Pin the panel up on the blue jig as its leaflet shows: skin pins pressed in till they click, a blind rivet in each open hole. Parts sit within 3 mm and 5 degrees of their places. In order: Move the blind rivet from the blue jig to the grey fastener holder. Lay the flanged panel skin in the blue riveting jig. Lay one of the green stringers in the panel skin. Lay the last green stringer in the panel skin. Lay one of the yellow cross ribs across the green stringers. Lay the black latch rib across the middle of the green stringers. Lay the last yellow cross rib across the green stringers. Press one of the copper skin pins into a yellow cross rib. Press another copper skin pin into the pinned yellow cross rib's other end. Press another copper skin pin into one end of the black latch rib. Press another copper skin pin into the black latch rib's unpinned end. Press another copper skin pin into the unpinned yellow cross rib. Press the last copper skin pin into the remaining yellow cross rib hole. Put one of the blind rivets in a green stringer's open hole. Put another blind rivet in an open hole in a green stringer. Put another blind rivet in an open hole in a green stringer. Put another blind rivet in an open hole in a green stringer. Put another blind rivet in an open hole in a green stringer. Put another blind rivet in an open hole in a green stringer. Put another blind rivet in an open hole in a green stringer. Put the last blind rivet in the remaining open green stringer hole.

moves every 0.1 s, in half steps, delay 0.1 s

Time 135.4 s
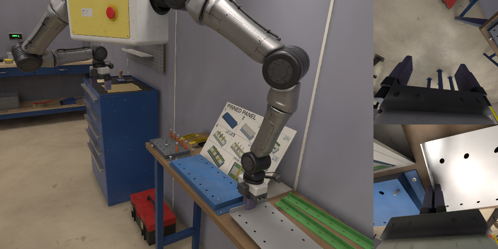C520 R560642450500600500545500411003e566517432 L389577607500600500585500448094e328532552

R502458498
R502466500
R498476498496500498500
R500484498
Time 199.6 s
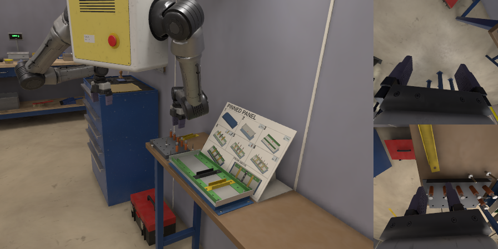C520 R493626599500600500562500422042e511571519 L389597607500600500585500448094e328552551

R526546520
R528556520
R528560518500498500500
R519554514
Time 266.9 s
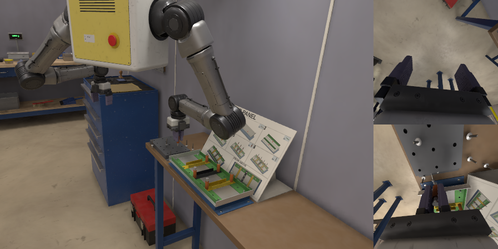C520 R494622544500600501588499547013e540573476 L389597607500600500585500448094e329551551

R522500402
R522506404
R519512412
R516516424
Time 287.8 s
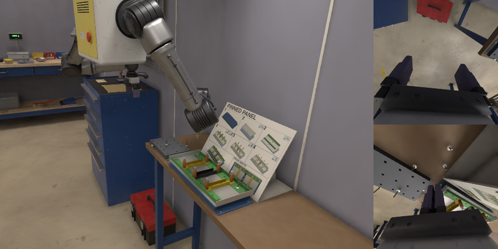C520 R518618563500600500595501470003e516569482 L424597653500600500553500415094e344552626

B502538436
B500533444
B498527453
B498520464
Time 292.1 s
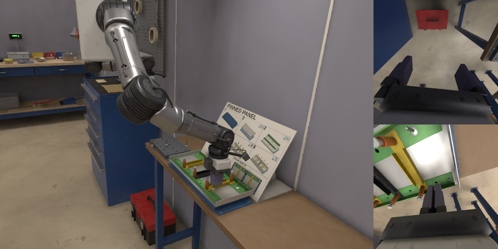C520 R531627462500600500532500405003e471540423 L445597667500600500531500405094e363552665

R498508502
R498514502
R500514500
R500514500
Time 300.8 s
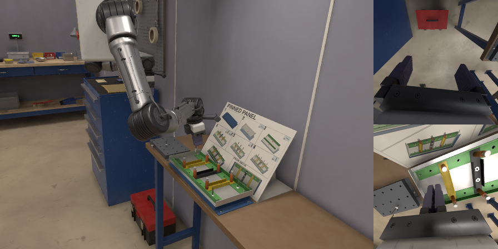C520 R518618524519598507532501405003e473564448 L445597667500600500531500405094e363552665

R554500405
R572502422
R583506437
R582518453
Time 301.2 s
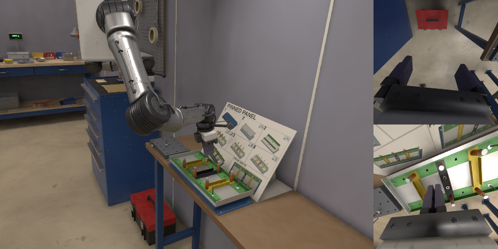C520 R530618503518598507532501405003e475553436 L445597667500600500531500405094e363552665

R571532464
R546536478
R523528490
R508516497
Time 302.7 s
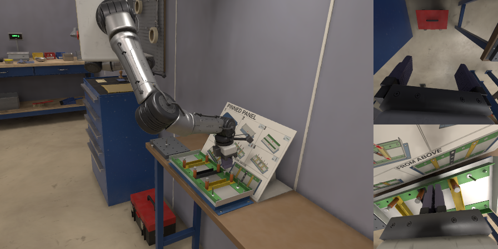C520 R546628495518598507532500405003e480554441 L445597667500600500531500405094e363552665

R500514500
R500510502
R500508500
hold
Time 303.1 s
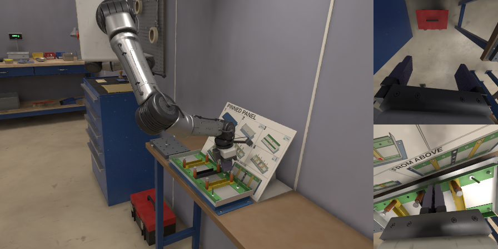C520 R546631495518598507532501405003e480555442 L445597667500600500531500405094e363552665

hold
R500500500
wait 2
R500506500
R500512500
R500512500
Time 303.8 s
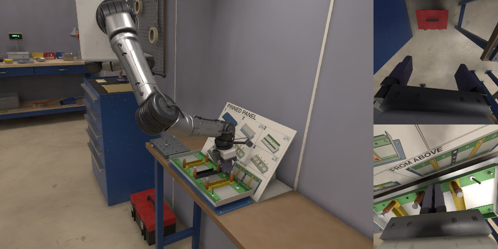C520 R546632495519598507532501405003e480556442 L445597667500600500531500405094e363552665

R500508500
hold
R498502500500500500511
hold
hold
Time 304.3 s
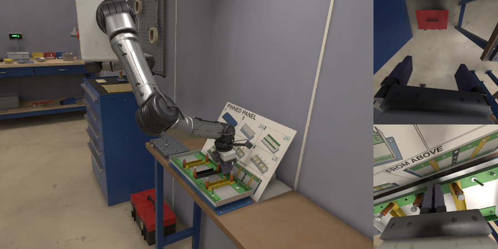C520 R546634495519598507532500405003e480556443 L445597667500600500531500405094e363552665

hold
hold
hold
hold
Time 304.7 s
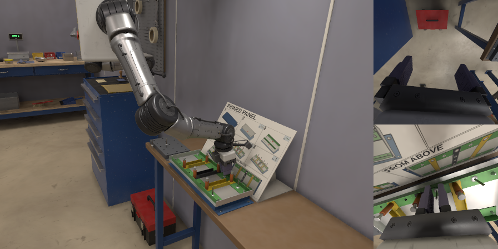C520 R546634495518598507532501405014e479557443 L445597667500600500531500405094e363552665

hold
R500488502
R500472502
R493452509
R480438520498500500504
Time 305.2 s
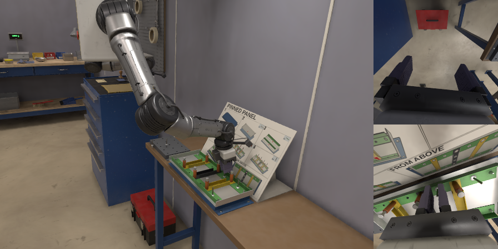C520 R546631495519598507531501405014e480556442 L445597667500600500531500405094e363552665

R459444542498500502500
R443458559498500504500
R432474570499500506500
R426486575499500506500
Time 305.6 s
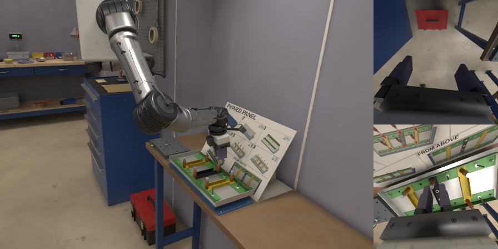C520 R537619503517598506531500405018e478554440 L445597667500600500531500405094e363552665

R424496579499500508500e493530535
R426500579499500508500
R428500578497500506500
R424502579497500506500
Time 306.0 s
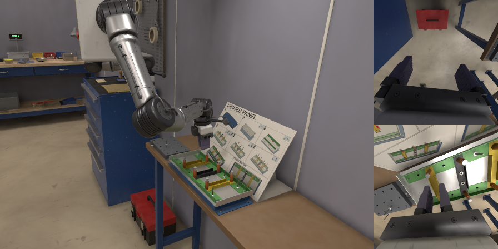C520 R521617520512599504531500405018e476561447 L445597667500600500531500405094e363552665

R422502577499500508500
R424500577499500508500
R426500577499500506500
R424502579499498506500
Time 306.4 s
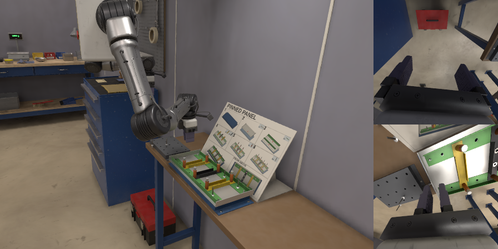C520 R505617537507600502531500405018e472570459 L445597667500600500531500405094e363552665

R424504577497498508500
R426508577497500506500
R432514570498500504500e477524564
R441518561500500504500
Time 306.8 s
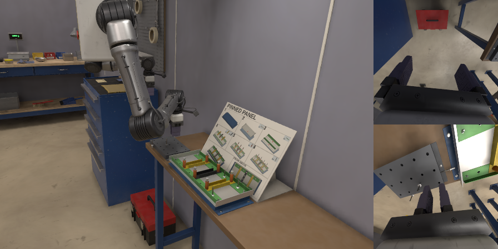C520 R488618554502600500532500405018e467577475 L445597667500600500531500405094e363552665

R461518541500500504500
R476514524
R489508509
R496502502500500500500
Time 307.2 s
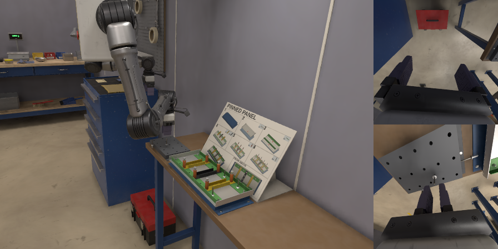C520 R479622564500600500532500405018e463580484 L445597667500600500531500405094e363552665

hold
hold
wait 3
R508508503
R514518505
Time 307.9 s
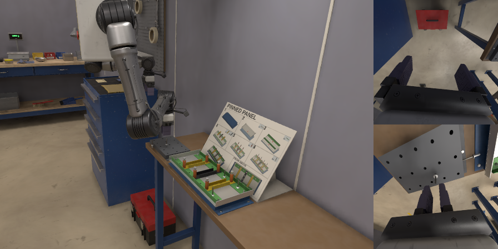C520 R478623564500600500532500405018e463580484 L445597667500600500531500405094e363552665

R516530505
R512540503
R508538501
R502526502
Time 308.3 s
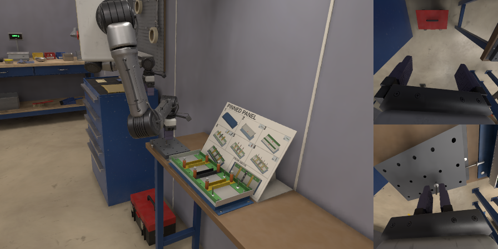C520 R482630565500600500532500405018e463580485 L445597667500600500531500405094e363552665

R500514500
hold
hold
R500498500500500500482
hold
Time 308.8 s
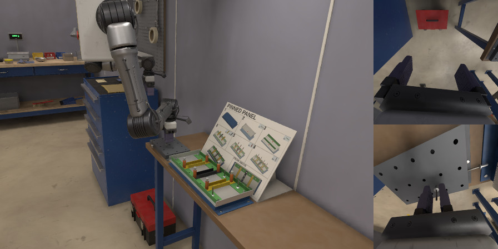C520 R482632565500600500532500405018e463580486 L445597667500600500531500405094e363552665

hold
hold
hold
hold
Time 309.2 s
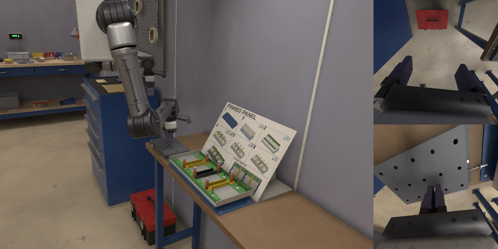C520 R482632565500600500532500405003e463580486 L445597667500600500531500405094e363552665

hold
hold
R500488500
R500472496
R504456478
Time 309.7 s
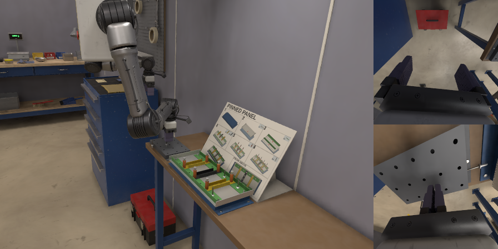C520 R482631565500600500532500405003e463580485 L445597667500600500531500405094e363552665

R508448455
R514454429e514482431
R518468408
R521484396
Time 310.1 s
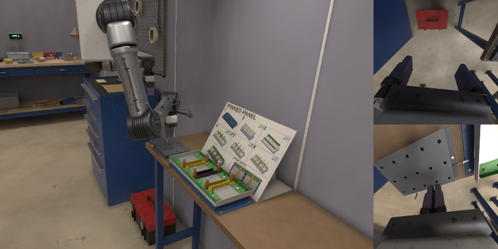C520 R483621556500600500532500405003e465578476 L445597667500600500531500405094e363552665

R521494392
R521498392
R519500394
R519500394
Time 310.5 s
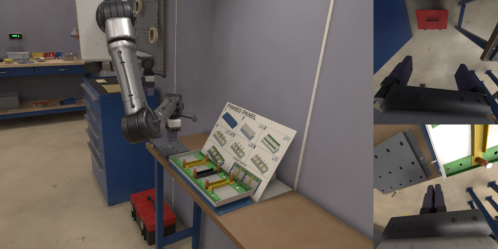C520 R488619533500600500532500405003e465570454 L445597667500600500531500405094e363552665

R523500394
R527500395e507428415
R533500397
R544500402
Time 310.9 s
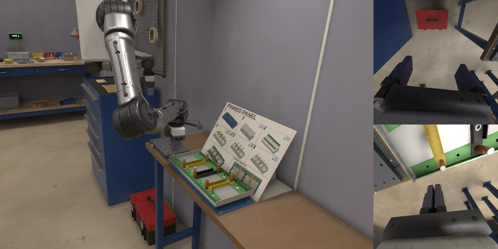C520 R493619510500600500532500405003e465556435 L445597667500600500531500405094e363552665

R554502409
R572502424
R583506437
R580520453
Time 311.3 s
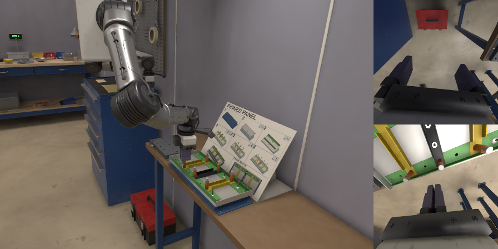C520 R505619490500600500532500405003e468542424 L445597667500600500531500405094e363552665

R567534464
R544534478
R523526490
R508514495
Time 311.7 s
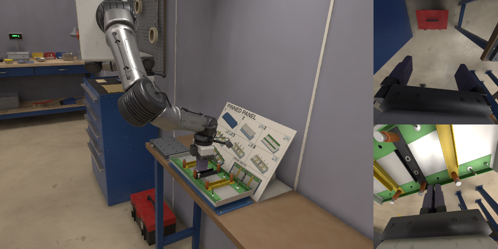C520 R519625481500600500532500405003e472543425 L445597667500600500531500405094e363552665

hold
hold
hold
hold
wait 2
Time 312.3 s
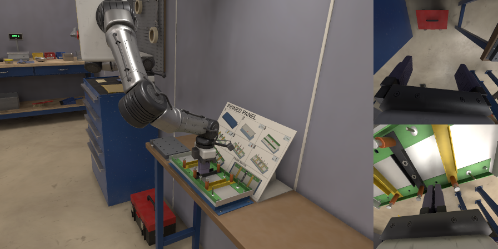C520 R520627481500600500532500405003e472544426 L445597667500600500531500405094e363552665

R500506502
R500510502
R500512502
R500514500
R500516498
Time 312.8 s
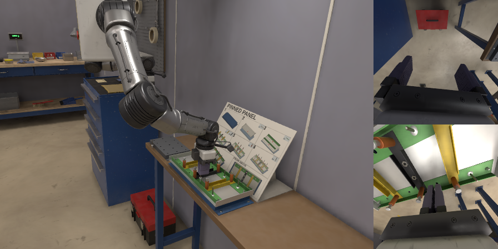C520 R520628481500600500532500405003e472545427 L445597667500600500531500405094e363552665

R500514500
R498512500
R500508500
hold
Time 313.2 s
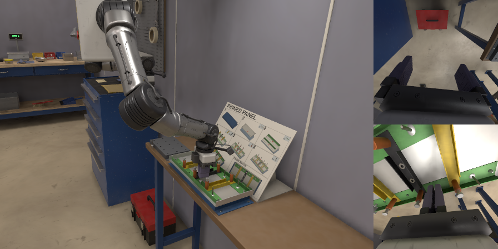C520 R520631481500600500532500405003e471546428 L445597667500600500531500405094e363552665

hold
R500500500
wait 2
R500506500
R500512500
R500512500
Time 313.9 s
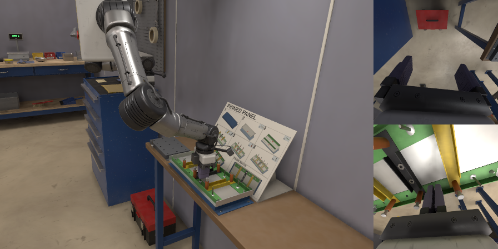C520 R520632481500600500532500405003e471547429 L445597667500600500531500405094e363552665

R500508500
R500504500
R500502500500500500511
hold
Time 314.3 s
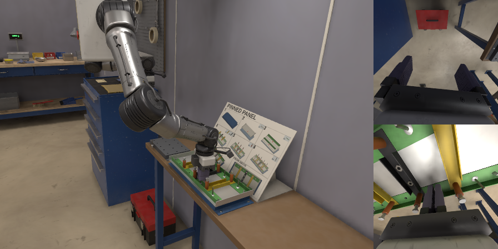C520 R520634481500600500532500405003e471548429 L445597667500600500531500405094e363552665

hold
hold
hold
hold
R500486500
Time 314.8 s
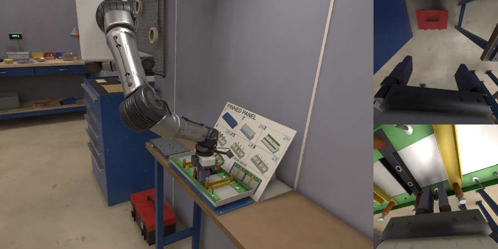C520 R520635481500600500532500405014e471548429 L445597667500600500531500405094e363552665

R498470502500500500504
R491448513500500498500
R482434528
R466438549502500498500
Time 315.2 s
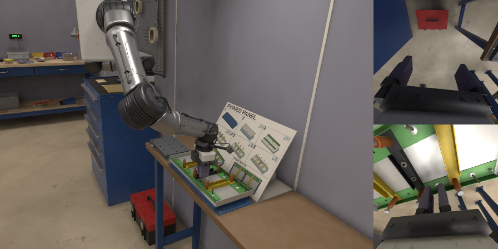C520 R520628482501600500532500405014e471545427 L445597667500600500531500405094e363552665

R454452570502500498500
R443472585502500496500
R442488593501500494500
R438496594502500496500
